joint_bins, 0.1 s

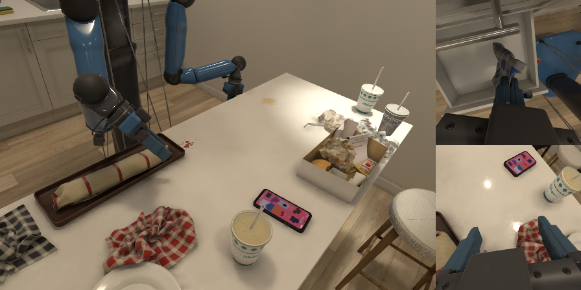R joints 26 24 118 43 -108 -69, 580 -300 1073, 61 42 -67, 78 -46 42, 94. L joints 49 -12 121 7 -115 -68, 266 391 796, 2 -14 -99, -38 -92 12, 4. Torso joints 644. Base. Camera 1043 -650 1560, -49 61 -63, 73 67 9

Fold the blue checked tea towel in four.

128 128 128 128 128 128 254 130 128 124 128 131 126 6 128 128 128 128
